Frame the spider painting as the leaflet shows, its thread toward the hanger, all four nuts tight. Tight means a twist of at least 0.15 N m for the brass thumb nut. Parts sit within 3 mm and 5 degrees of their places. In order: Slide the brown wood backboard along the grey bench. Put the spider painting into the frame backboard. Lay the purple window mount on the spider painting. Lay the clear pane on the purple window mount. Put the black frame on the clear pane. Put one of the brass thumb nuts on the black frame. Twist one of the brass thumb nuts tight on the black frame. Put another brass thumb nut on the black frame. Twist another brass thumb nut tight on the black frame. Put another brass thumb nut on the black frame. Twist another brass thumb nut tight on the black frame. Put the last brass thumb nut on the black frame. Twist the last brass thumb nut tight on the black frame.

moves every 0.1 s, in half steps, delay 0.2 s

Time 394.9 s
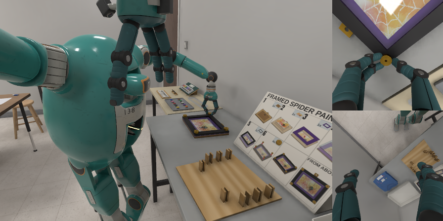C522 R491519326500600500542499591126t500425646i512574647m488574647e432496298 L571617535502600497418503557017t500517645i512480646m488486646e505528555

hold
Lt500482492i500516494m500510496
Lt500494498i500506499m500503499
Lt500501500i500499500m500499500
Lt500502500i500498500m500497500
Lt500504500i500496500m500496500
Li500496500
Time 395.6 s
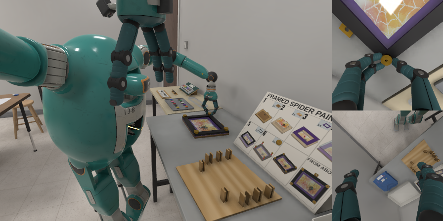C522 R491519326500600500542500591126t500425646i512574647m488574647e432496298 L571617535502600497418503557018t500518645i512480647m488486646e505528555

Lm500497500
Li500499500
Lm500499500
hold
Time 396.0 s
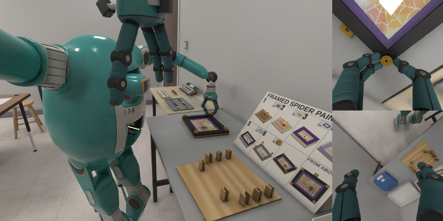C522 R491519326500600500542499591126t500425646i512574647m488574647e432496298 L571617535502600497417503556026t500522645i512477646m488481646e505528555

Lt500502500i500502500m500498500
Lm500497501
Lm500497501
Li500499500
L497498499t500497499i500502499m500502499
L496498498t500497500i500503500m500503500
L496498498t500496500i500504500m500504500
Lt500497501i500504501m500503501
Lt500496500i500504500m500499500
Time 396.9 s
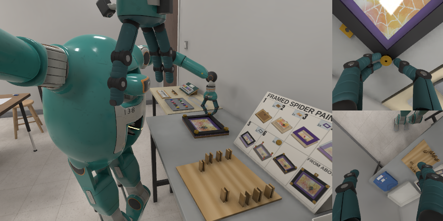C522 R491519326500600500542499591126t500425646i512574647m488574647e432496298 L571617535502600497417503556024t500521645i512479646m488480646e504527555

Lt500496500i500499500
Lt500495500
Lt500496499i500505499m500505499
Lt500489495i500514496m500513496
Lt500485493i500517494m500516495
hold
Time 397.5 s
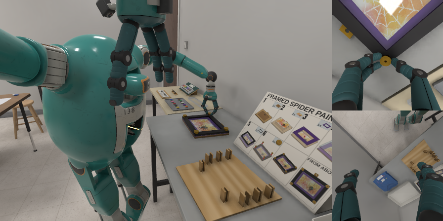C522 R491519326500600500542499591126t500425646i512574647m488574647e432496298 L571617535502600497417503556017t500515645i512482647m488482646e504527555

Lt500485493i500515495
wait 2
L500500500499526498500
L501500502501556497500
L501500502501580497500
L503500501501596497500
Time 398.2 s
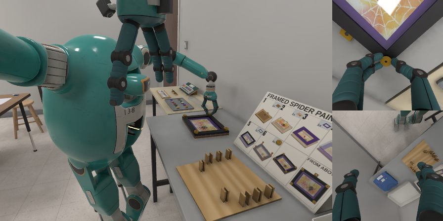C522 R491519326500600500542499591126t500425646i512574647m488574647e432496298 L571617535502600497430504571016t500515645i512482647m488483646e504527555

L503500501501602497500
L504500500501604497500
L503500498501604497500t500482492i500516494m500515495
L503500498502606496500t500484492i500515494m500514495
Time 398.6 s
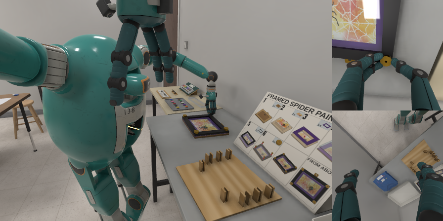C522 R491519326500600500542499591126t500425646i512574647m488574647e432496298 L571617535500600496496504600016t500515645i512482647m488483646e505529554

L503500498501606497500t500481491i500517493m500515494
L502500496501604497500t500479490i500519493m500517494
L502500496501604497500t500478489i500519492m500518493
L502500496501606497500m500517493
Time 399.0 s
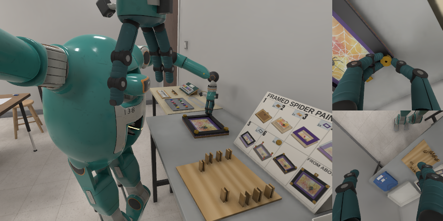C522 R491519326500600500542500591126t500425646i512574647m488574647e432496298 L572617534498600496567504574015t500515645i512483646m488483646e506530554

L501500495500606496500
L501500495500600496500
L500500496501582497500
L501500497501564497500
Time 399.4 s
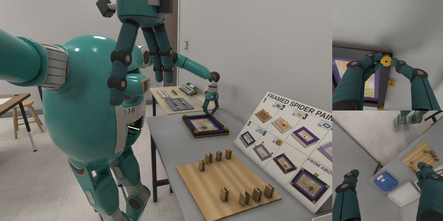C522 R491519326500600500542500591126t500425646i512574647m488574647e432496298 L572617534498600498600502507015t500515645i512483646m488484646e507531553

L499500498501554497500
L499500498499552498500t500483492i500515495m500512496e500506500
L499500498499550498500t500484493i500514495m500511496
L499500498499550498500
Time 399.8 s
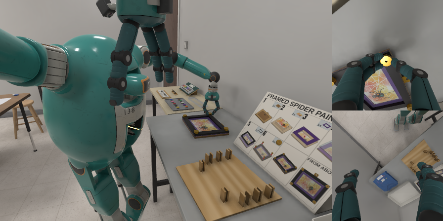C522 R491519326500600500542499591126t500425646i512574647m488574647e431496298 L572617533498600499593502463015t500515645i512483646m488484646e507531553

L499500498502552499500
L499500498502552499500
L499500498499550498500
L499500498499550498500
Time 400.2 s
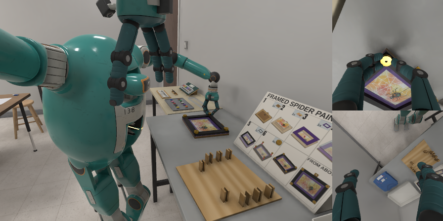C522 R491519326500600500542499591126t500425646i512574647m488574647e431496298 L572617533498600500573502431016t500516645i512483646m488483646e507531553

L499500498499552498500
L499500498501552497500
L499500498501552497500
L499500498499550498500
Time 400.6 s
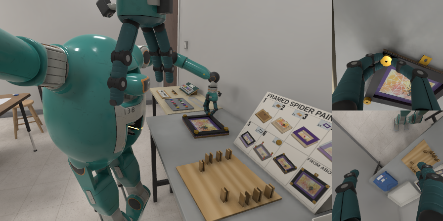C522 R491519326500600500542500591126t500425646i512574647m488574647e431495298 L572617533499600501542501409016t500516645i512483646m488483646e507530553

L499500498499550498500
L497500499499552498500t500483492m500512496
L497500499500552500500
L497500499500550500500t500484493i500514495
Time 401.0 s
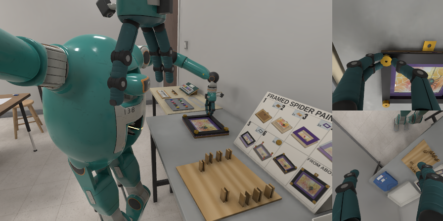C522 R491519326500600500542500591126t500425646i512574647m488574647e431495298 L571617533500600501505501400016t500516645i512483646m488483646e506529554

L497500499499550498500t500483492i500515495
L497500499499552498500t500481491i500517494m500514495
L497500499501552497500t500478489i500518493m500516494
L498500501501552497500t500477488i500520492m500517493
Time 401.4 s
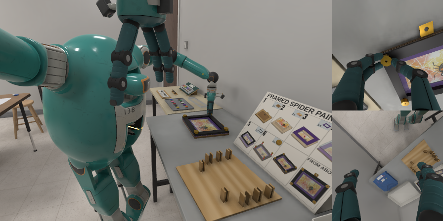C522 R491519326500600500542500591126t500425646i512574647m488574647e431495298 L571617533501600500467501405016t500515645i512482647m488483646e506528554

L498500501500552500500
L498500501500552500500
L498500501500550500500
L498500501499548498500
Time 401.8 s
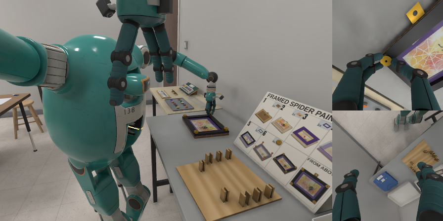C522 R491519326500600500542499591126t500425646i512574647m488574647e431495298 L571617533502600500434501425015t500515645i512482647m488484646e505527554

L498500501499538498500
L500498500500526500500
L500500500500520500500
L500500500500494500500
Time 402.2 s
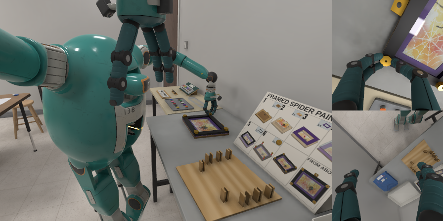C522 R491519326500600500542499591126t500425646i512574647m488574647e431495298 L571617533502600500416502446015t500515645i512482647m488484646e505527555

hold
hold
hold
hold
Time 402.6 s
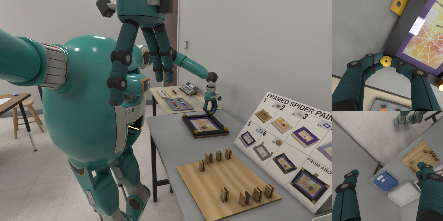C522 R491519326500600500542499591126t500425646i512574647m488574647e431495298 L571617533502600500418502443015t500515645i512482647m488484646e505527554

L500500500500512500500
L500500500500522500500
L500500500499526498500
L500500500499524498500
L500500500500516500500
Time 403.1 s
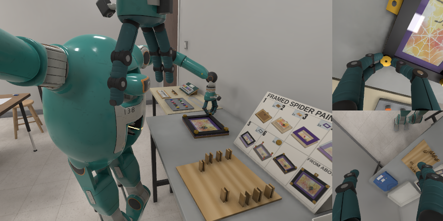C522 R491519326500600500542499591126t500425646i512574647m488574647e431495298 L571617533503600499411502454015t500515645i512482647m488484646e505527555

hold
hold
hold
hold
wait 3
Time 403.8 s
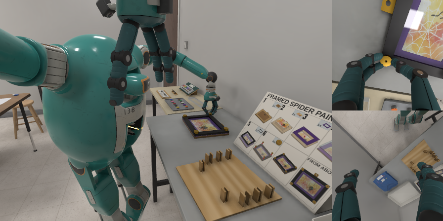C522 R491519326500600500542499591126t500425646i512574647m488574647e431495298 L571617533503600499409502460018t500517645i512481647m488483646e505527555

Lt500488495i500511496m500508497
Lt500501500i500501500m500501500
Lt500502500i500499500m500499500
Lt500502500i500498500m500497500
Lt500503500i500497500m500496500
Lt500506500i500495500m500494500
Lt500508500m500494500
Lt500508500i500498499m500497500
hold
